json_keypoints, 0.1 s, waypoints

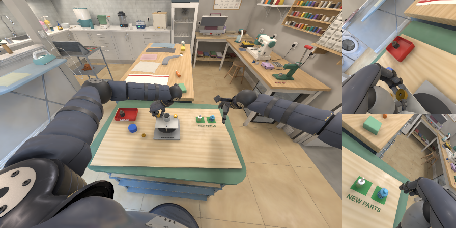R 671 -73 167, 0 0 -100, 97 24 0, 96, tips 15 -12 123, 21 106 124, 4 106 125, -13 107 122, -28 104 102. L 552 285 133, 1 0 -100, 9 -100 0, 15, tips 14 -32 124, 24 -62 125, 6 -62 124, -10 -43 56, -22 -42 51. Base. Head 22 46. Camera 126 29 646, 65 26 -72, 38 -93 0
{"right": {"points": [671.0, -72.2, 287.1, 615.0, -86.8, 167.0, 727.5, -58.5, 167.1], "thumb": [14.9, -12.1, 123.1], "index": [21.1, 105.7, 124.2], "middle": [4.0, 106.3, 125.3], "ring": [-12.5, 106.7, 121.6], "little": [-28.2, 104.4, 102.2]}, "left": {"points": [550.4, 285.7, 253.3, 553.1, 268.0, 133.3, 549.9, 302.7, 133.2], "thumb": [14.0, -32.3, 123.7], "index": [24.1, -62.2, 124.6], "middle": [5.7, -62.1, 124.1], "ring": [-10.0, -42.7, 56.0], "little": [-21.9, -41.9, 51.0]}, "base": [0.0, 0.0, 0.000], "head": [0.385, 0.799]}

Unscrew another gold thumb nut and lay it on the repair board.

{"right": {"points": [670.4, -71.6, 287.5, 614.3, -86.4, 167.5, 726.8, -58.1, 167.5]}, "left": {"points": [549.9, 287.4, 253.7, 556.2, 279.9, 133.7, 544.0, 295.8, 133.7], "thumb": [17.9, -53.4, 116.2], "index": [22.0, -50.8, 120.9], "middle": [5.5, -54.5, 120.9], "ring": [-10.1, -43.2, 55.7], "little": [-21.6, -42.0, 50.8]}, "base": [0.0, 0.0, -0.001], "head": [0.391, 0.797]}
